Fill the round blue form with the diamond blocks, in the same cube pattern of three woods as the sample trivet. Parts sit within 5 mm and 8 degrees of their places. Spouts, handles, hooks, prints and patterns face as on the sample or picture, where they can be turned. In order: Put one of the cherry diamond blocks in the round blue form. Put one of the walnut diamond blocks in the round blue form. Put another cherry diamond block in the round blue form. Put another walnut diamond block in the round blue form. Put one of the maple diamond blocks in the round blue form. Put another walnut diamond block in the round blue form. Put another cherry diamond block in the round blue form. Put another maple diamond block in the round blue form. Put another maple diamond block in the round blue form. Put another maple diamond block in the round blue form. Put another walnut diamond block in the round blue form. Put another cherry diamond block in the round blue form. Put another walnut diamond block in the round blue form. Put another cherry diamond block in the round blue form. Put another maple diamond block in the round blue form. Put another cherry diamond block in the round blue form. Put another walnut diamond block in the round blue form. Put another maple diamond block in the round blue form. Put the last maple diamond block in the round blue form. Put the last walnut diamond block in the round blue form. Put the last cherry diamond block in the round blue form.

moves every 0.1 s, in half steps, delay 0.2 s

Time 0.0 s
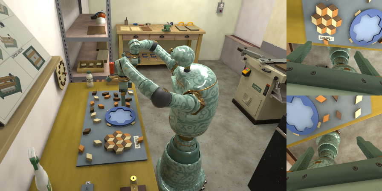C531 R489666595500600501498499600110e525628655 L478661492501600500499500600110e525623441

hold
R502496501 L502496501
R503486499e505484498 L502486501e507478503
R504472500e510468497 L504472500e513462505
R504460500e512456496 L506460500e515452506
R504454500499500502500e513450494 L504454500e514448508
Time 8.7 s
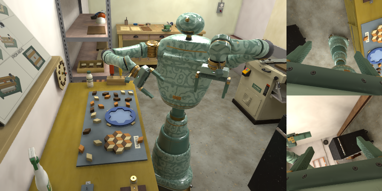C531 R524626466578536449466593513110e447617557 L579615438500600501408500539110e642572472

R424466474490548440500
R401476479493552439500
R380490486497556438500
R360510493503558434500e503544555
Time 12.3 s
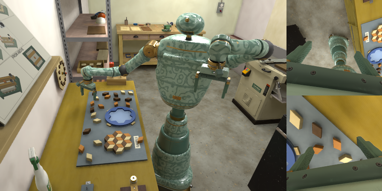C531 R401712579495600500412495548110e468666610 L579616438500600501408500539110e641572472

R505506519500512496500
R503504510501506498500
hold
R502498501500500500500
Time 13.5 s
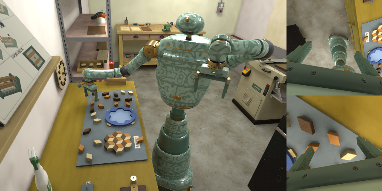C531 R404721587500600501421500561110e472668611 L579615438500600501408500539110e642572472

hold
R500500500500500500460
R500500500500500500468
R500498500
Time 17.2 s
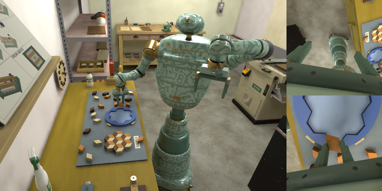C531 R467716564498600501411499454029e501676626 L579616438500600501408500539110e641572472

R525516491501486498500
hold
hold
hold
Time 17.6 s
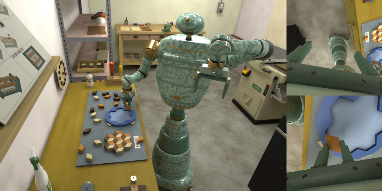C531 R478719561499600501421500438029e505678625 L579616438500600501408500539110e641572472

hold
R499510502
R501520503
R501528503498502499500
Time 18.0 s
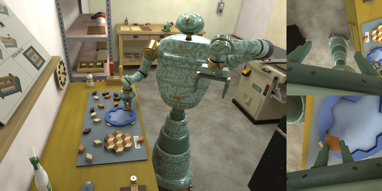C531 R478719560499600502422500438029e505678625 L579615438500600501408500539110e641572472

R502528501
R503522503499500502500
R506516507
R506510507
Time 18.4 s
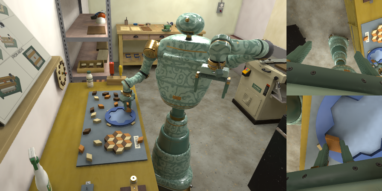C531 R479725561500600501421501438029e508678625 L579615438500600501408500539110e641572472

R503504503
R501502503
R501502503501500498510
R501500503501500498506
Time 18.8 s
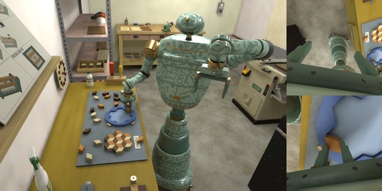C531 R479727562499600501422500438029e510678626 L579615438500600501408500539110e641572472

hold
hold
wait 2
R500484500e502502496
R498468504500500500508e498500499
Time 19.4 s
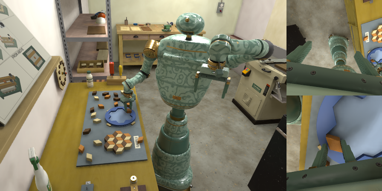C531 R480727562500600501422501438035e510678626 L579615438500600501408500539110e641572472

R489466521500504500500
R477474545500508500500
R466486568500510500500
R458496589500512500500e525464549
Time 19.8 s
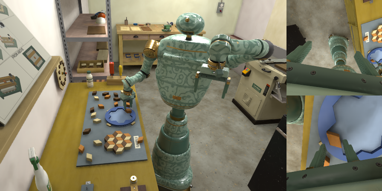C531 R478722564500600501421500439043e509677627 L579616438500600501408500539110e641572472

R451500599500514500500e533466546
R450500601502514501500e531468541
R450500601501514503500e525468534
R450500601500514500500e521472528
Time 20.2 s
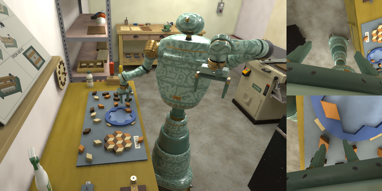C531 R470720581500600501416501446043e514670638 L579615438500600501408500539110e641572472

R450500603500514500500e513476522
R450502601502514501500e508480518
R452508597501514503500e503488510
R455512590501514503500e498494506
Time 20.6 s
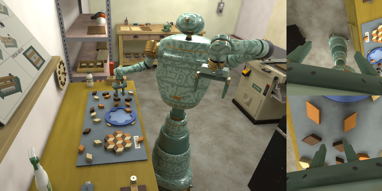C531 R459720603501600501411501455043e518664644 L579615438500600501408500539110e642572472

R465516570502510501500e494500500
R477514547502506501500
R489508521502504501500
R497502507
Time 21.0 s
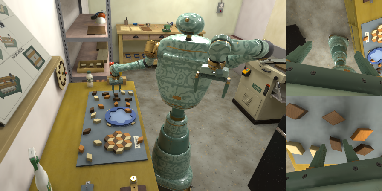C531 R450723622500600501407501464043e517662646 L579615438500600501408500539110e641572472

hold
hold
R501512498
R503524499500502500500
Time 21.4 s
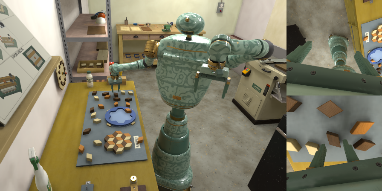C531 R448724625500600502406501465043e517662645 L579615438500600501408500539110e642572472

R500528500
R500526500
R500518500
R502508501500500500480
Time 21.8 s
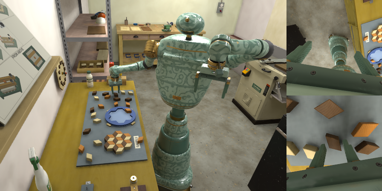C531 R448728625500600502406501466043e517664644 L579615438500600501408500539110e642572472

hold
R501500498
hold
R501500498500500500492
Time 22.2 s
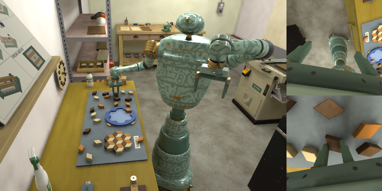C531 R448730625500600502406501466029e517665643 L579615438500600501408500539110e642572472

hold
hold
R500472500
R500444496e499480519
R500440478498506499500
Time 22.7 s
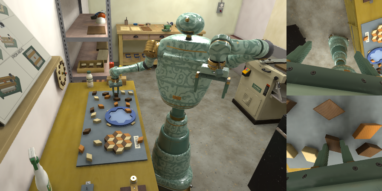C531 R448730625500600502406501466029e517665643 L579615438500600501408500539110e641572472

R500450457498512499500
R500466431500520500500
R503480408500526500500e461506491
R502490395499530497500e450514480
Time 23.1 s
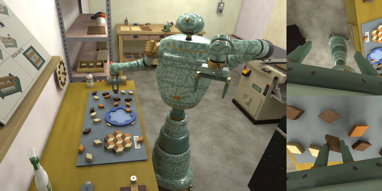C531 R448719620500600502404500470029e515661646 L579615438500600501408500539110e641572472

R501496390499532497500e441516474
R499498390498532499500e436516467
R501498390498532499500e433518462
R501498390500532500500e430516454
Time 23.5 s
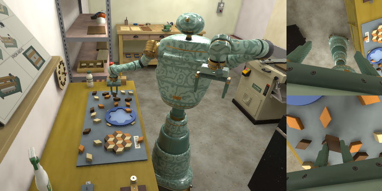C531 R449716598500600502400500492029e504663643 L579615438500600501408500539110e641572472

R501498390500532500500e429516445
R501498392498532499500e432514438
R501500397498532499500e438514434
R501504412498526499500e454514438
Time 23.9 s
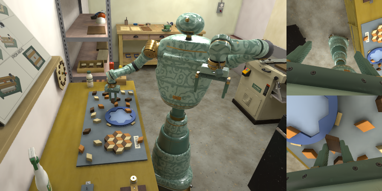C531 R449716574500600502401499515029e489666633 L579615438500600501408500539110e641572472

R501508434498520499500e472514447
R499512459497512501500
R500514478499506502500
R501510492
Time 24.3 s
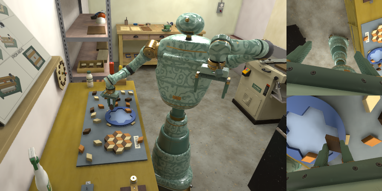C531 R449718555500600502406499534029e478669620 L579615438500600501408500539110e641572472

hold
R502500501
hold
hold
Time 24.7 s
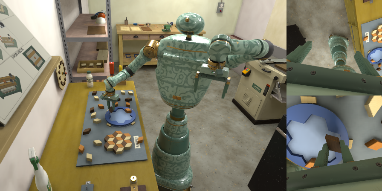C531 R449720553499600502407499537029e478670617 L579615438500600501408500539110e641572472

hold
R499510502
R499520502
R500526500
R500528500
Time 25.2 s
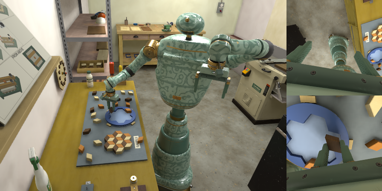C531 R449721553499600502407499536029e479671617 L579615438500600501408500539110e641572472

R495522502
R492516503
R495508502
R497504501500502500500
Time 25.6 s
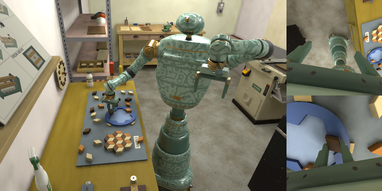C531 R448727553499600502407499537029e481673616 L579615438500600501408500539110e641572472

hold
R500500500500500500510
R500500500500500500506
hold
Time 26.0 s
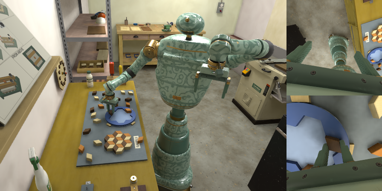C531 R447728553500600502407499537029e481673616 L579615438500600501408500539110e642572472

hold
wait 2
R500482500
R500468504500500500508e493492508
R495466522e498488521
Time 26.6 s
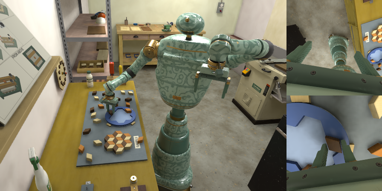C531 R447728553500600502407499537035e481673616 L579615438500600501408500539110e641572472

R488472545
R483482569
R480492587
R476498596e541488553
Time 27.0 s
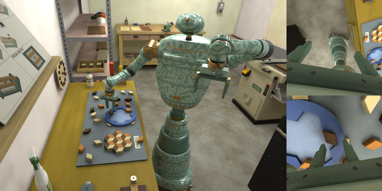C531 R446721558499600502407499537043e481670620 L579615438500600501408500539110e641572472

R475500600500502500500
R475502600
R475502600
R475502600e536490530
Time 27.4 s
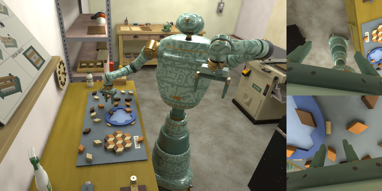C531 R441720578500600501407500538043e488667632 L579615438500600501408500539110e641572472

R475502598e534494522
R477508594500502500500
R477516588
R483518569
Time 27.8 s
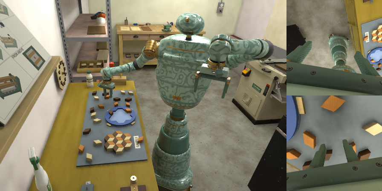C531 R436720599500600501407500538043e496664638 L579615438500600501408500539110e641572472

R490514546
R495508524
hold
hold
